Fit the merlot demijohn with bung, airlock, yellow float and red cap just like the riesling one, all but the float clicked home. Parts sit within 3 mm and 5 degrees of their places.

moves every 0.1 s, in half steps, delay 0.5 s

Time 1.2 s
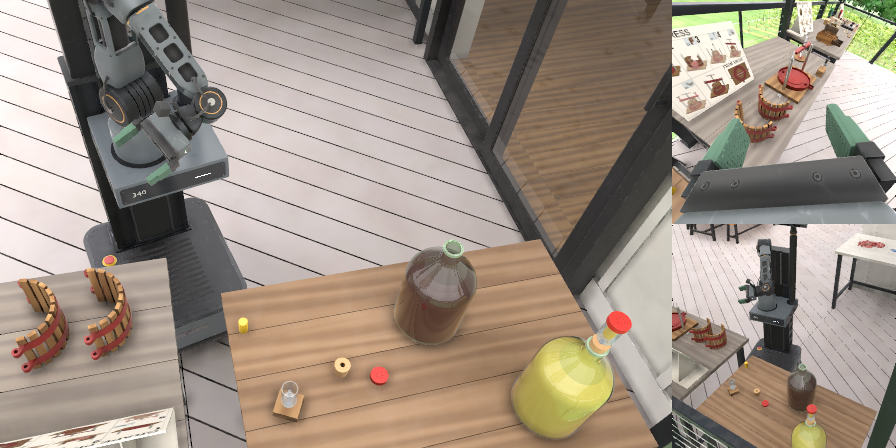C551 R417737473429527436431460560094e395679550

hold
B500500503
B500500509
B500500520
B500500531
B500500541
R502500500 B500500549
B500500556
B500500563
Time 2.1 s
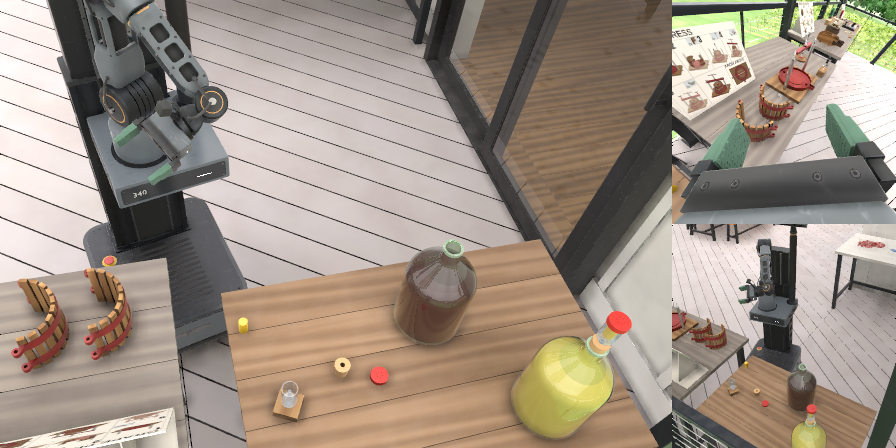C551 R420737474431527433429460558094e395679550

B500500570
B500500575
B500500580
B500500583
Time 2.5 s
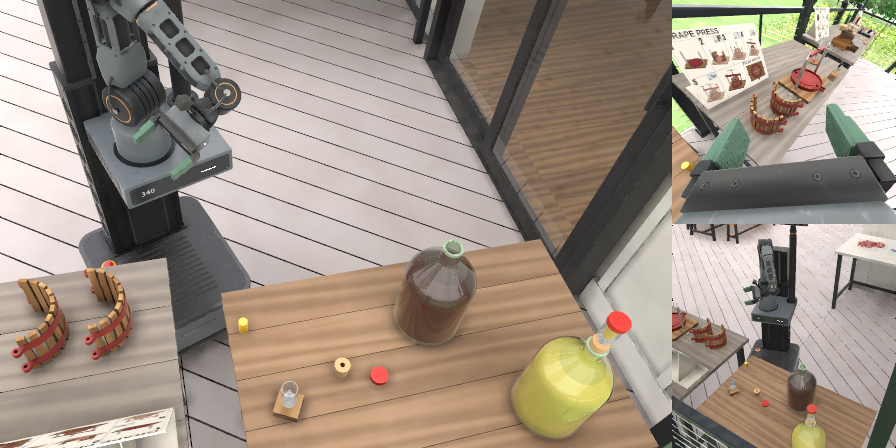C551 R431737478440527425422460548094e397679550

R500500502 B500500585
B500500585
B500500583
B500500582
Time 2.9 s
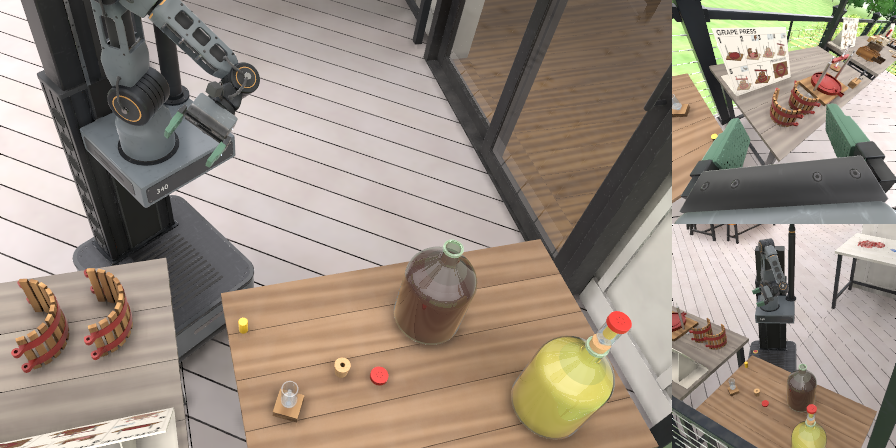C551 R447737488457527414413460531094e399679552

B500500579
B500500575
B500500570
B500500563
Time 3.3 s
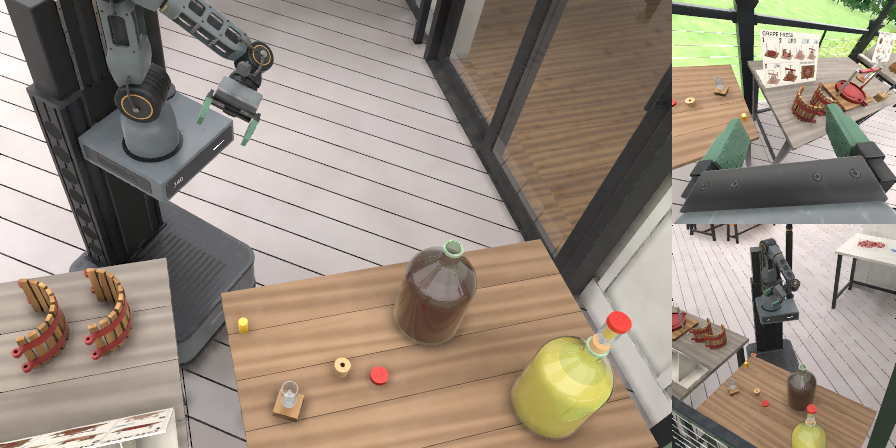C551 R465737507482527405408460506094e401679554

R500500498 B500500555
B500500547
B500500538
B500500528
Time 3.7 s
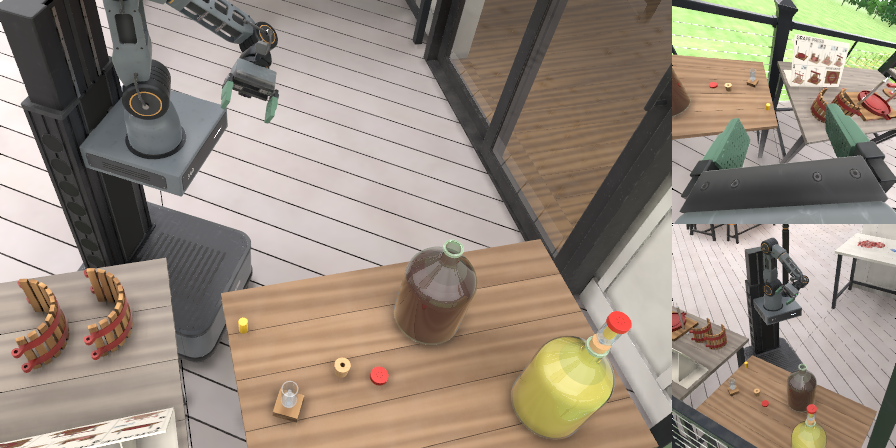C551 R475737523503527404409460486094e402679556

B500500519
R500500498 B500500509
B505500502
B514500499
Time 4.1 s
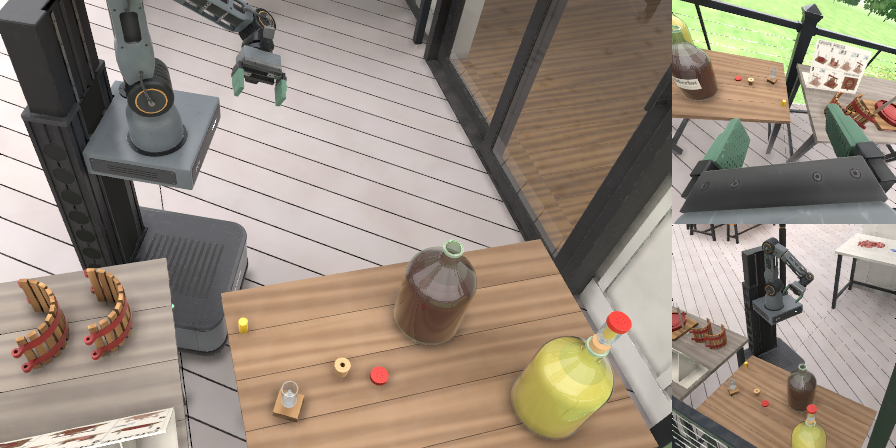C551 R479737534515527405412460475094e403679558

B527500499
B539500500
B549500500
B556500500
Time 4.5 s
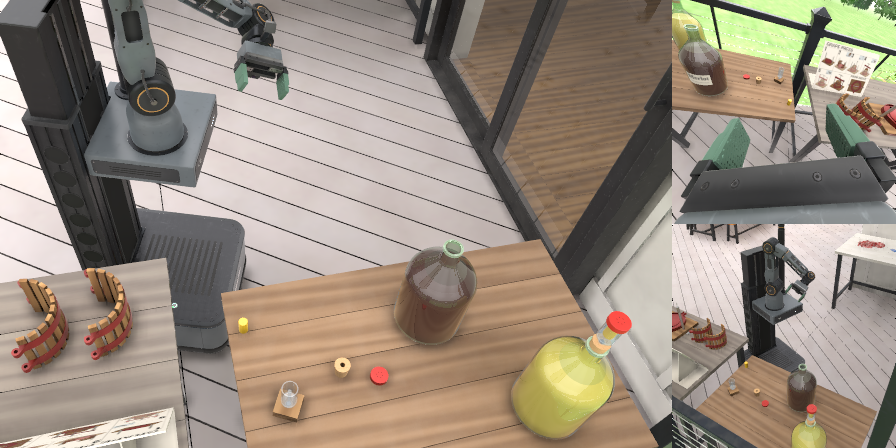C551 R480737536518527405412460472094e403679558

B563500501
B566500501
B568500501
B566500501
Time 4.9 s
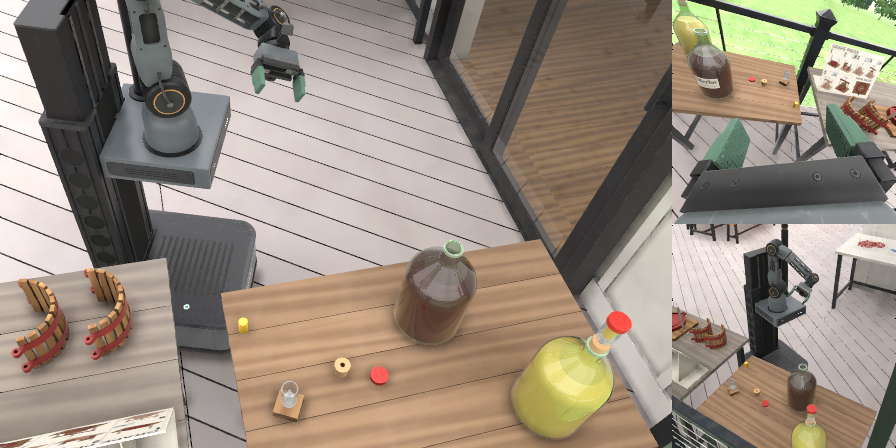C551 R498737535518527405412460472094e418679557

B563500501
B557500501
B548500500
B538500500
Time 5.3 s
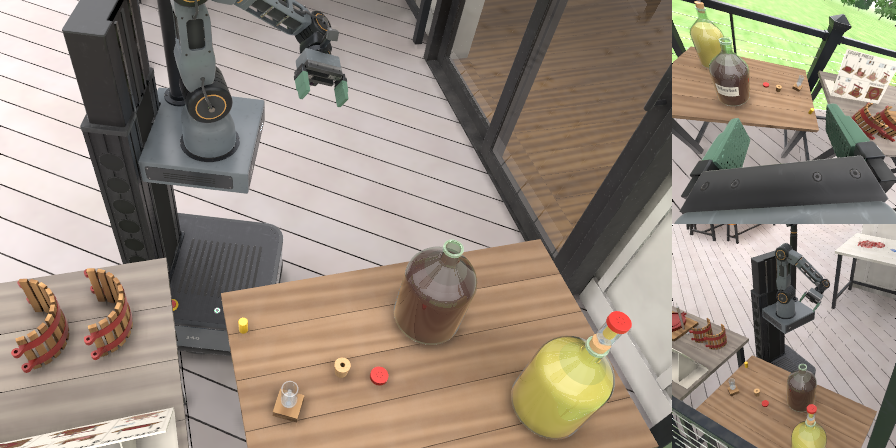C551 R525737533518527405413460472094e445679555

B527500500
B514500500
hold
hold
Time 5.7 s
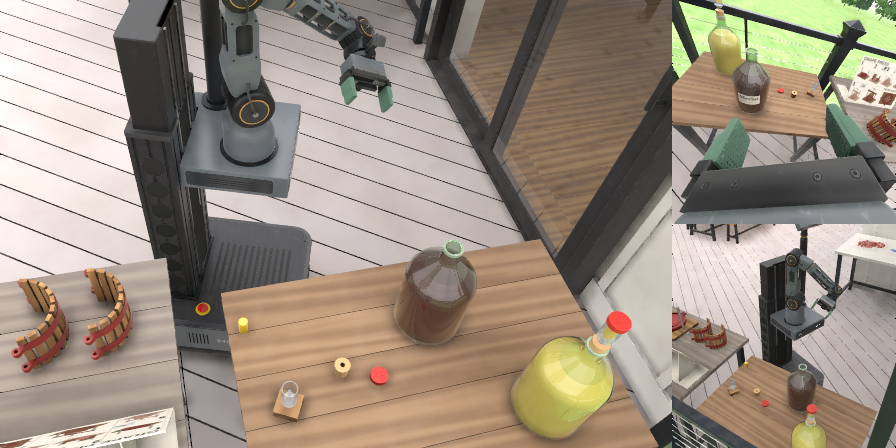C551 R546738532518527405413460472094e469679553

hold
hold
hold
R500502498
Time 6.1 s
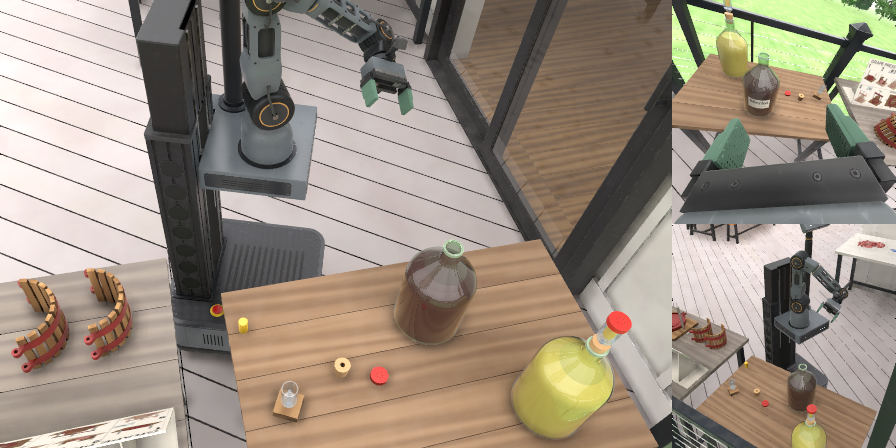C551 R553737531518527405413460472094e476679552

R501508486502500494500
R499518470504502488500
R502532442507506480500
R507544420507510476500
R505550408505514476500
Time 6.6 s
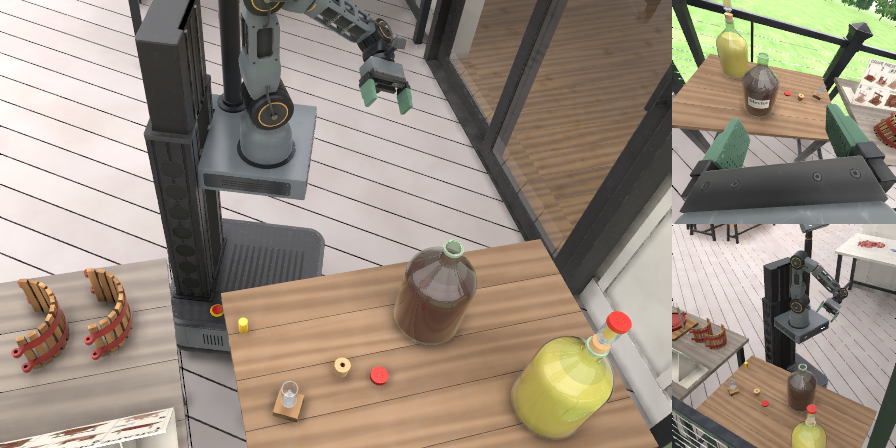C551 R553738531518527406412461472094e476679552

R502552402505516478500
R496554402507516480500
R490558402507516482467
R486558403509516484500
